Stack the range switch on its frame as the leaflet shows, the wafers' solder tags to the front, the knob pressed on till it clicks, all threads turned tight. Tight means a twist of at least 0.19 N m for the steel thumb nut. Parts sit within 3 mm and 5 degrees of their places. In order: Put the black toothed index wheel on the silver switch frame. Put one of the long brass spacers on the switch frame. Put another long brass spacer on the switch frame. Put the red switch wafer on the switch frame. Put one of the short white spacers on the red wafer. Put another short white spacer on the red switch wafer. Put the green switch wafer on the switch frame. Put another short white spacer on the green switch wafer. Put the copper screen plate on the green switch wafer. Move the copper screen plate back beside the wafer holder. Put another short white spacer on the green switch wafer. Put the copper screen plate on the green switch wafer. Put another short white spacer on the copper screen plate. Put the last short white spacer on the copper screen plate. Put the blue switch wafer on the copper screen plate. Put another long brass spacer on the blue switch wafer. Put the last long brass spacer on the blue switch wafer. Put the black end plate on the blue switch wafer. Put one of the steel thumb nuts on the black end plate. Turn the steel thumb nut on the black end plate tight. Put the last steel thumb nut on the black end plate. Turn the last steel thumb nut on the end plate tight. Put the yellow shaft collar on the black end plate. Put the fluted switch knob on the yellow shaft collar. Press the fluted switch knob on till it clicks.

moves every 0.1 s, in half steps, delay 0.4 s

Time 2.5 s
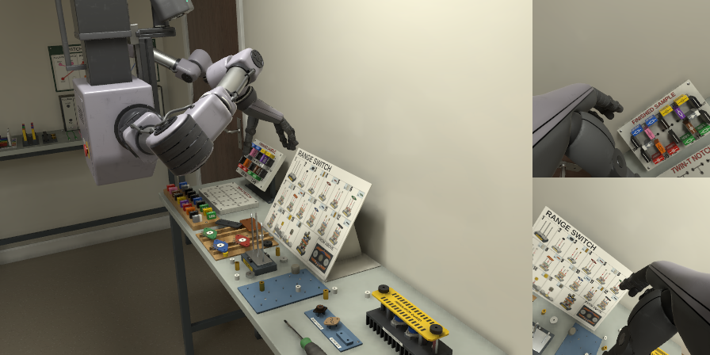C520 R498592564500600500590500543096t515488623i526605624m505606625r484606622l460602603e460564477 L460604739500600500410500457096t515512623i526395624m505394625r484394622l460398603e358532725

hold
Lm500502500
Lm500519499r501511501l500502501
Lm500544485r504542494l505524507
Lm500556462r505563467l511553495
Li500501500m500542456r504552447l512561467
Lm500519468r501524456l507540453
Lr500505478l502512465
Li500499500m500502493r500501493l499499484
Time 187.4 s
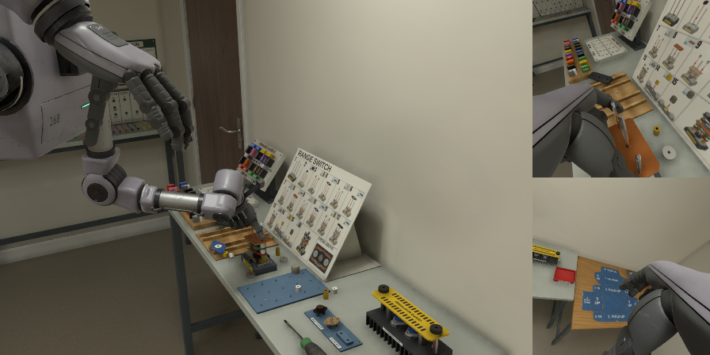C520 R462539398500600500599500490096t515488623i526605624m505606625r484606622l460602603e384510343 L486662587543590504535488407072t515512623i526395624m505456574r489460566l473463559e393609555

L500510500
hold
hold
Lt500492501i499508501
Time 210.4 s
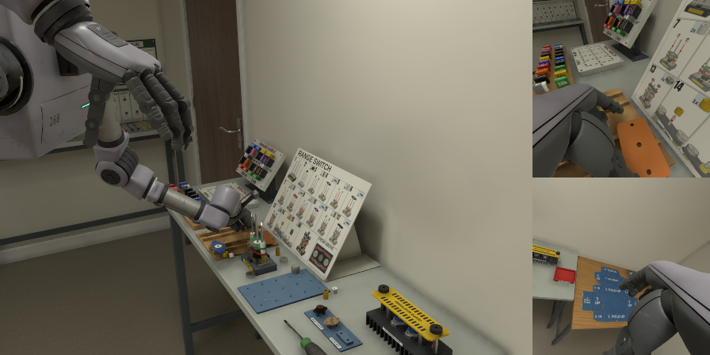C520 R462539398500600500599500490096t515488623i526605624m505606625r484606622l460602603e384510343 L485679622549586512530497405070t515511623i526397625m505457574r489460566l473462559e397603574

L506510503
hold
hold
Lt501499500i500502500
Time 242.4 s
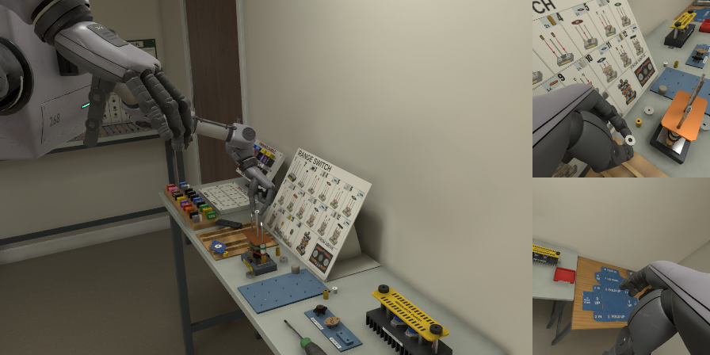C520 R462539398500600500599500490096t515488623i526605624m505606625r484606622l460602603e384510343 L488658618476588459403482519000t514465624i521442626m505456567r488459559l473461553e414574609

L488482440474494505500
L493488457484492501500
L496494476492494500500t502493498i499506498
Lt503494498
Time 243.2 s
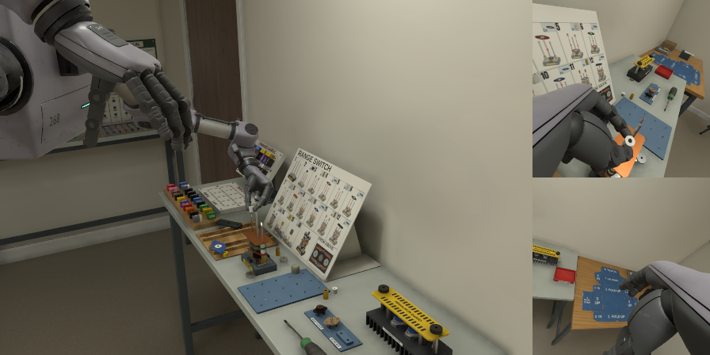C520 R462539398500600500599500490096t515488623i526605624m505606625r484606622l460602603e384510343 L485647597469565431405486529000t514465625i521443626m505456567r488459559l473461553e414574609

hold
L500502500501500504500
hold
L501502501503500503500
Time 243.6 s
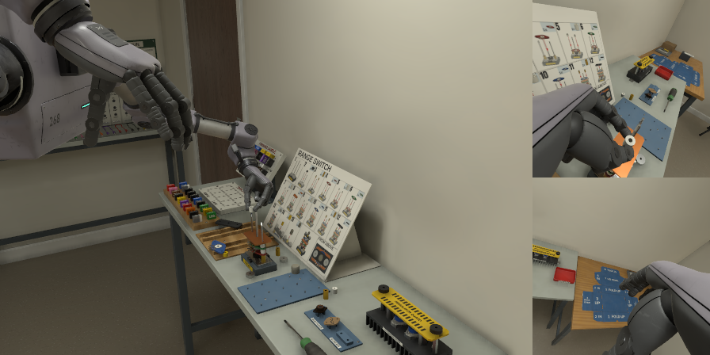C520 R462539398500600500599500490096t515488623i526605624m505606625r484606622l460602603e384510343 L485647597469565430405487529001t515465624i521443626m505456567r488459560l473461554e414574609

L500502503503500503500
hold
L500502500500500503500
L500502500501500504500
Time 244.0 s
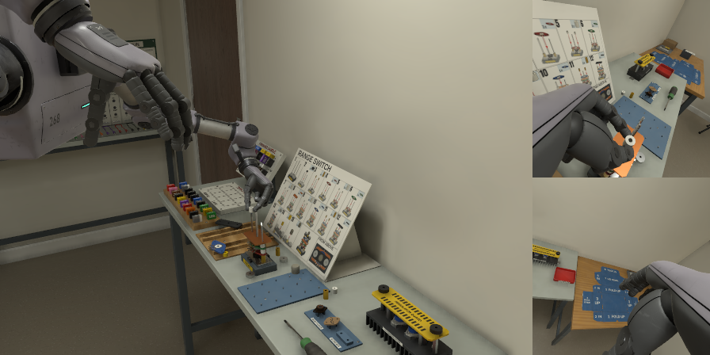C520 R462539398500600500599500490096t515488623i526605624m505606625r484606622l460602603e384510343 L485647597468565431406484529001t515465624i521443626m505456568r488459560l473461554e414574609

Lt501494499
L500506500501502501500
L500512500501500501500
L500522500
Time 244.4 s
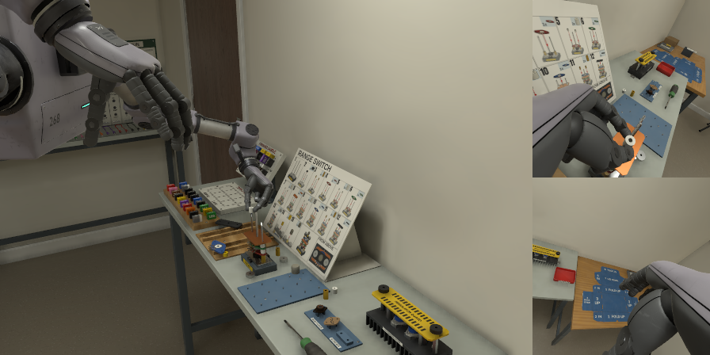C520 R462539398500600500599500490096t515488623i526605624m505606625r484606622l460602603e384510343 L485648598467565432406482529001t515465624i521443626m505456568r488459560l473461554e415574609

L500534500
L500552500
L500562500
L501552499
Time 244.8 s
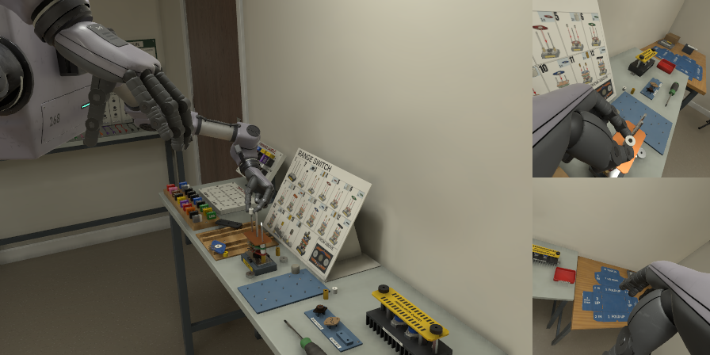C520 R462539398500600500599500490096t515488623i526605624m505606625r484606622l460602603e384510343 L485649598465565432406480529001t514466625i521443626m505456568r488459560l473461554e416575608

L501536499
hold
L500506500
hold
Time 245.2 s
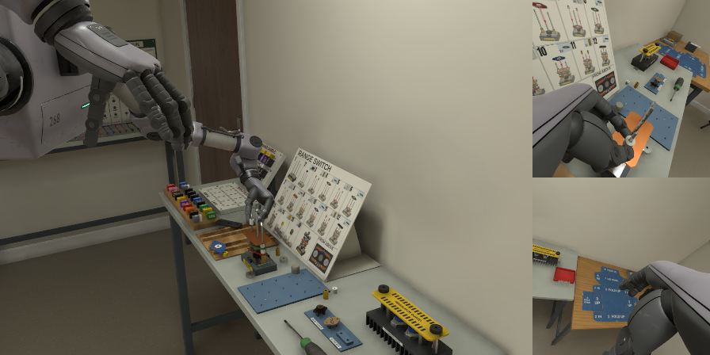C520 R462539398500600500599500490096t515488623i526605624m505606625r484606622l460602603e384510343 L485659598466565432406480528001t514466625i521443626m505456568r488459560l473461554e422582601

hold
Lt501495499i500504499
Lt500498500i500501500
Lt500501500i500499500
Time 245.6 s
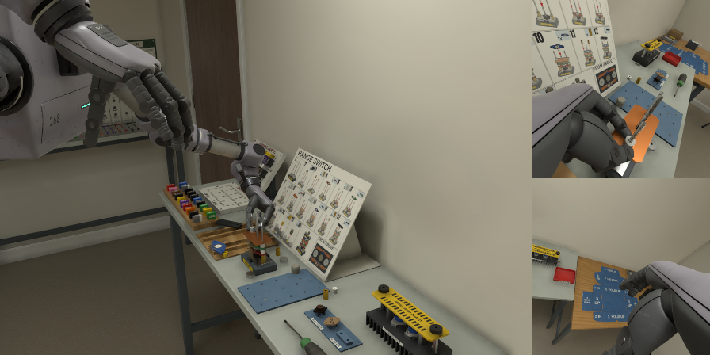C520 R462539398500600500599500490096t515488623i526605624m505606625r484606622l460602603e384510343 L485664598465565432406480529001t514466625i521443626m505456568r488459560l473461554e427584598

hold
Li500499500
Lt500501500i500498500
Lt500503500i500496500
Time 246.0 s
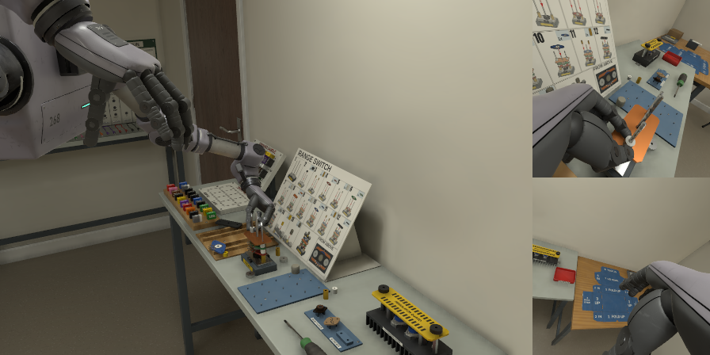C520 R462539398500600500599500490096t515488623i526605624m505606625r484606622l460602603e384510343 L485663598466565432406480529002t514466625i521443626m505456568r488459560l473461554e427584598

Lt501506500i501491500m500500502r500500502l500500502
Lt501505499i501490500m500500504r500501504l500501503
Lt501502499i501491500m500500505r500501504l500501504
Li501493500m500500504r500501503
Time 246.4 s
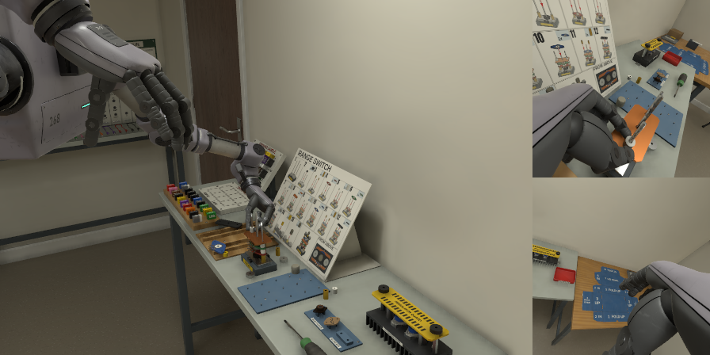C520 R462539398500600500599500490096t515488623i526605624m505606625r484606622l460602603e384510343 L485664598466565432406480529004t514468625i521442626m505456568r488459560l473461554e427584598

Lm500500503r500500502l500500502
L500498503l500500501
L500488511i500500501r500500501
L502474520
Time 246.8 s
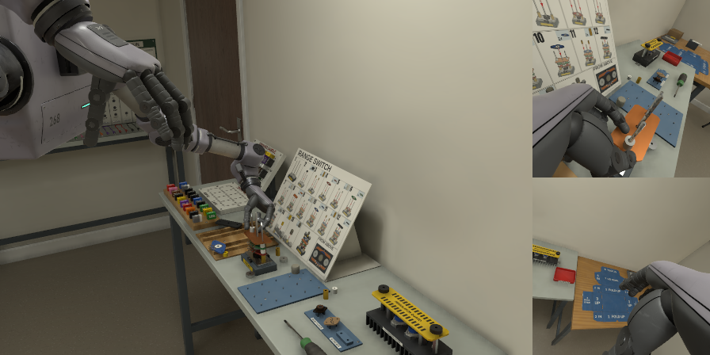C520 R462539398500600500599500490096t515488623i526605624m505606625r484606622l460602603e384510343 L485664598466565432406480529013t515473624i522434625m505456572r489460564l473462558e427584598

L508464523503502500500i500504500
L516458517504502499500t500499500i500502499
L537456495510504496500t500501500i500502500
L556454469519506493500
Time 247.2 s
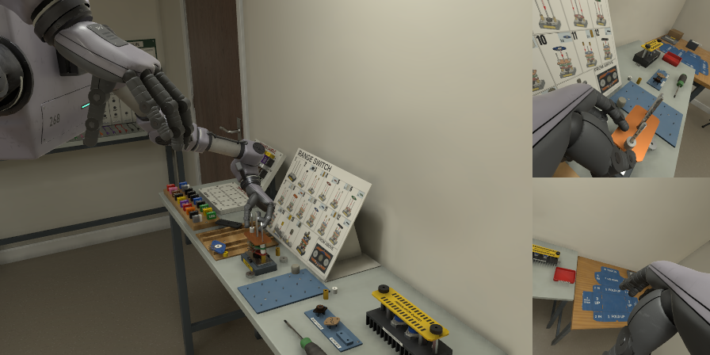C520 R462539398500600500599500490096t515488623i526605624m505606625r484606622l460602603e384510343 L485662599466565432406480529014t515472624i522431626m505456574r489460566l473462559e427583598

L567460443524506491500
L572470427527504488500
L570482417529502484500
L568488411530502483500
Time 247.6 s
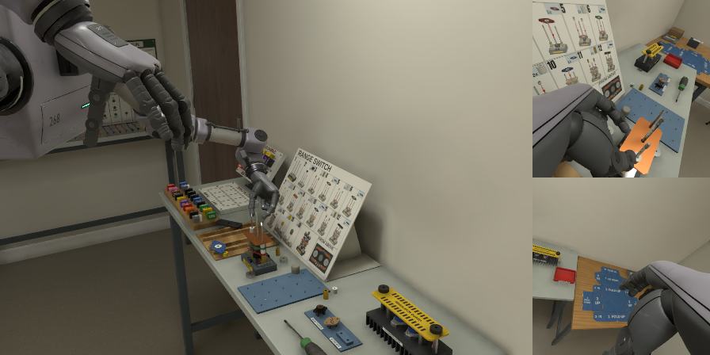C520 R462539399500600500599500490096t515488623i526605624m505606625r484606622l460602603e384510343 L491653601465569437407480530012t515472624i522434625m505456574r489460566l473462559e424580602

L561498410529502481500
L561504410530502480500
L561514410530502480500
L561524413529504478500
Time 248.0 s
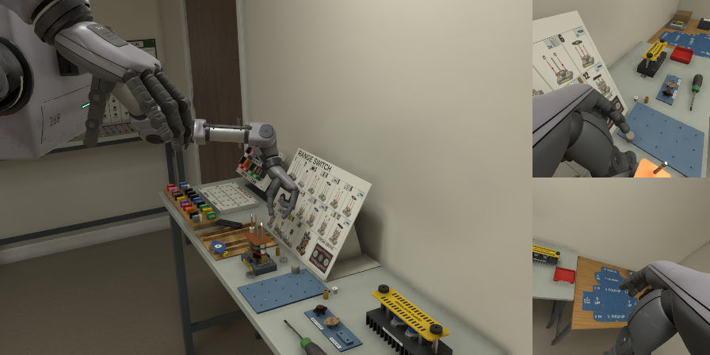C520 R462539398500600500599500490096t515488623i526605624m505606625r484606622l460602603e384510343 L504648588470582452406482529013t515473624i522434626m505456574r489460566l473462559e420583601

L560538418527510480500
L560550427526516478500
L560562438523522481500
L557574452519526482500
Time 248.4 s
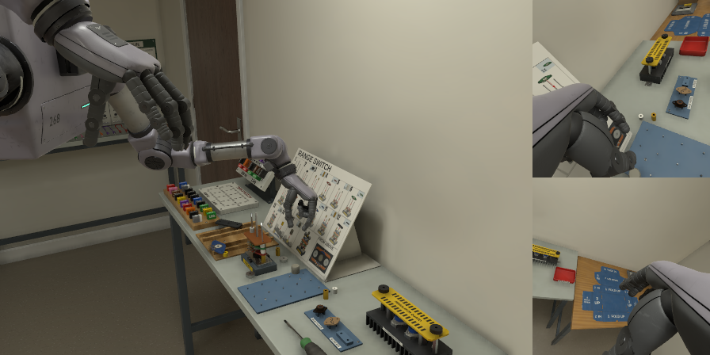C520 R462539398500600500599500490096t515488623i526605624m505606625r484606622l460602603e384510343 L519650567483595474404491527013t515473624i522434626m505456574r489460566l473462559e422596584

L553580466513528485500
L544580480510530488500
L533564494506524492500
L521544502503516494500
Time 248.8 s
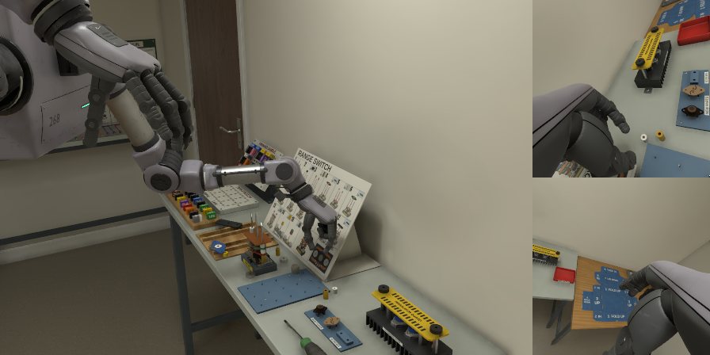C520 R462539398500600500599500490096t515488623i526605624m505606625r484606622l460602603e384510343 L532661553495600491408499538013t515473624i522434626m505456574r489460566l473462559e431604560

L510524505
L501508501501502499500
hold
hold
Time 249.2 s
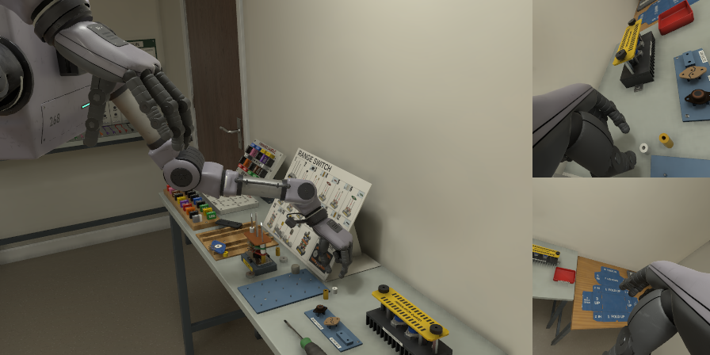C520 R462539398500600500599500490096t515488623i526605624m505606625r484606622l460602603e384510343 L541676549502600497416504555013t515473624i522434626m505456574r489460566l473462559e446600552

L497512497
L495524494
L493532493
L493532493
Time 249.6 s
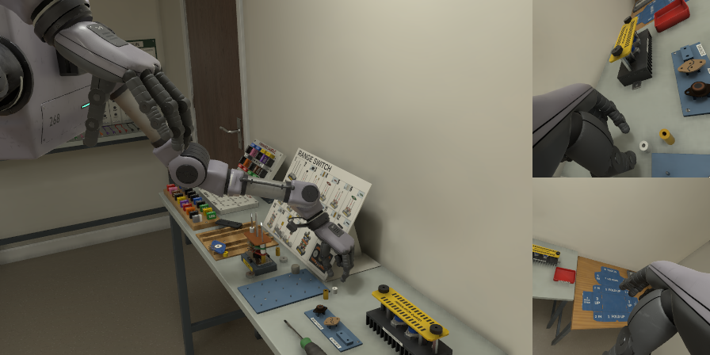C520 R462539398500600500599500490096t515488623i526605624m505606625r484606622l460602603e384510343 L542677550503600498418504557013t515473624i522434626m505456574r489460566l473462559e449598551

L496526493
L495520494
L497512497
Li500503500
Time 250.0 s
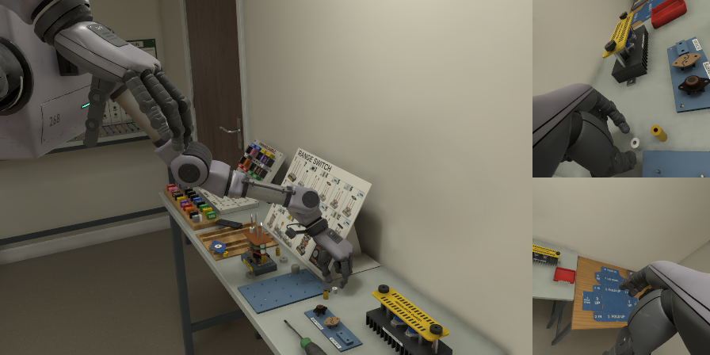C520 R462539398500600500599500490096t515488623i526605624m505606625r484606622l460602603e384510343 L541683549503600498418504557013t515473624i522434626m505456574r489460566l473462559e451597550

Lt499496501i499506500
hold
Lt499496500i499506500
Lt499493500i499506500
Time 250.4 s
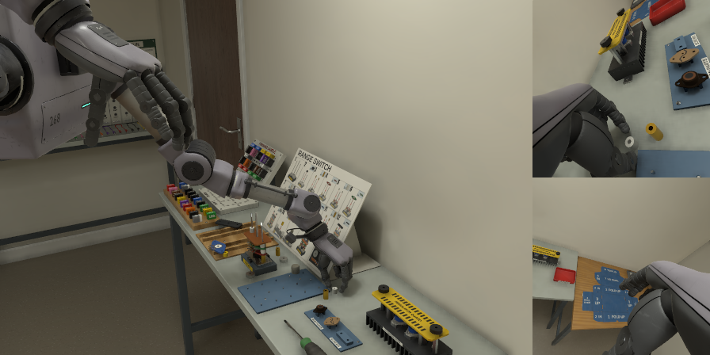C520 R462539399500600500599500490096t515488623i526605624m505606625r484606622l460602603e384510343 L541685548503600498417504556014t516475624i522434626m505456574r489460566l473462559e453595549

Lt499492499i499506499
Li499507499
Lt499491499i500506500
hold
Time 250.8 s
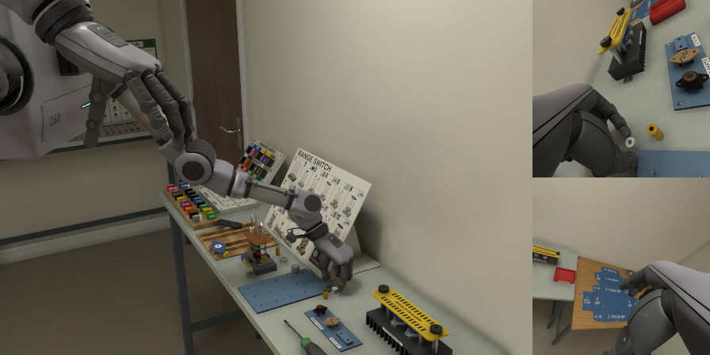C520 R462539399500600500599500490096t515488623i526605624m505606625r484606622l460602603e384510343 L541685548503600499417503556011t516474625i521441626m505456574r489460566l473462559e454595549

Lt499491499i500502500
Lt499493498i500504498
Lt499489497i499507497m500500498r500500498l500500499
Lm500500497r500500497l500500497
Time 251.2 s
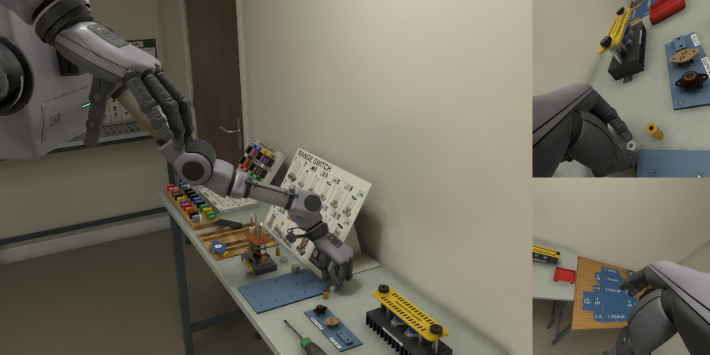C520 R462539399500600500599500490096t515488623i526605624m505606625r484606622l460602603e384510343 L541685548502600499417503556007t516473625i521447626m505456574r489460566l473462559e454595549

Lm500500497
Lm500500497r500500497
Lm500500497r500500497l500500498
Lm500500497
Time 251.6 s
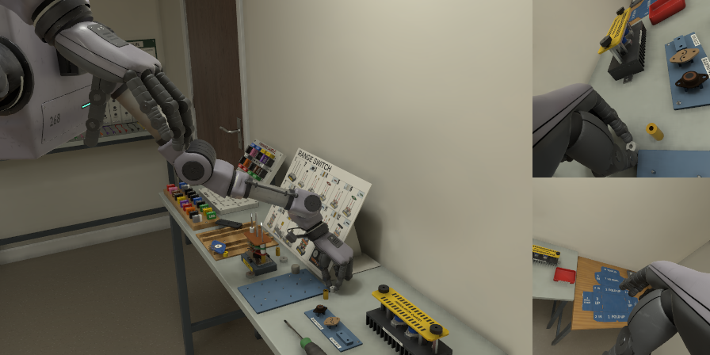C520 R462539399500600500599500490096t515488623i526605624m505606625r484606622l460602603e384510343 L541685548502600499417503556006t516473625i521449625m505456573r489460565l473462559e454595549

L493512496t500491499i500504499
L493508496t500497500i500501500m500500501r500500501l500500501
L493504496t500501500i500500499m500500502
L494504497i500500499
Lt501502500i500499500
